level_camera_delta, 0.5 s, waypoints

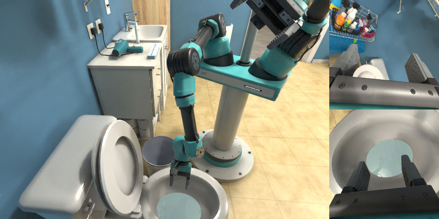R 51 799 450, -12 82 -56, -97 2 23, 64. L 174 69 359, -68 18 -71, -65 -60 47, 94. Camera 868, -1 61 79, 100 2 0

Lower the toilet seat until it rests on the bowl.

R459392536510491491492 L500500500
